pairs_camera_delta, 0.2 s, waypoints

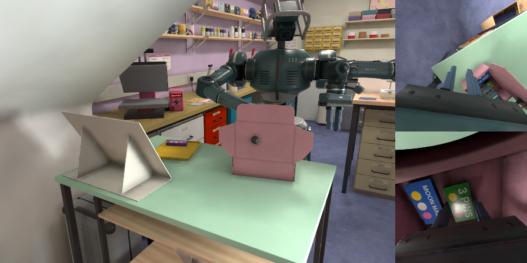R 263 139 1145, 2 96 27, -94 -7 32, 49. L 500 -19 1024, -3 100 9, -96 -1 -28, 24. Base. Camera 484, -2 -96 -28

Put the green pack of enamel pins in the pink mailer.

R: position x=+0 y=+6 z=+2 rotation rx=+0.1 ry=+0.0 rz=-0.1 grip=+15 | L: position x=+0 y=+0 z=+0 | base forward=+0 left=+0 turn_left=+0.0
